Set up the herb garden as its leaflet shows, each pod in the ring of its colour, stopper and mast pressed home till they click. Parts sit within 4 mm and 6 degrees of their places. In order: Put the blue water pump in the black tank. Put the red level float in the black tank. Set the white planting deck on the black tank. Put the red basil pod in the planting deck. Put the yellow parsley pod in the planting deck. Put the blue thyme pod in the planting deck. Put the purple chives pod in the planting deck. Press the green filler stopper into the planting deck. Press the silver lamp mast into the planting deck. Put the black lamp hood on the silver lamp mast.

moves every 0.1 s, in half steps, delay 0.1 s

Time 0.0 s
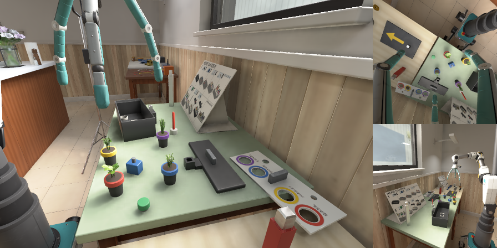C524 R469514325500600500474500596175t500404700i583548700m417548700e409432259

R497498503
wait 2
R499498501e504496496
R497500500e504488496
Re507480496
Re507476496
Re509474497
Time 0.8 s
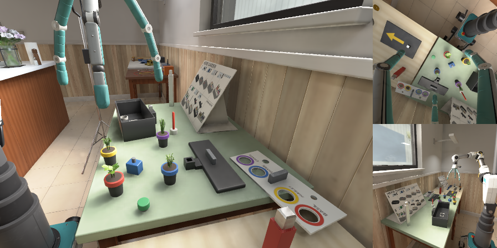C524 R469514325500600500474500596175t500404700i583548700m417548700e409430259

Re510470496
Re511466497
Re513462499
Re513460499
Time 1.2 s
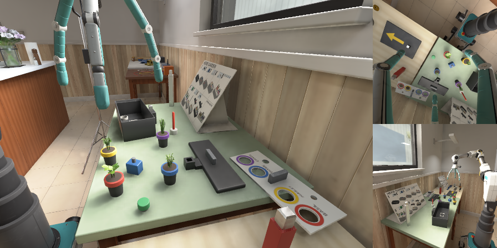C524 R469514325500600500474500597175t500404700i583548700m417548700e410425259

Re516460499
Re516458499
Re516458499
Re517460500
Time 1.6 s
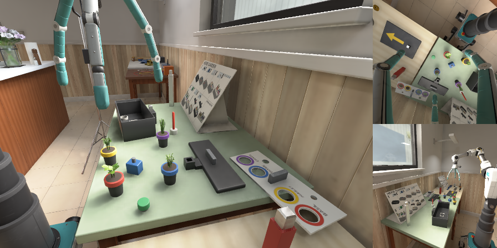C524 R469514325500600500474500596175t500404700i583548700m417548700e412417260

Re518462499
Re518462499
Re518462499
R497496503e520462500
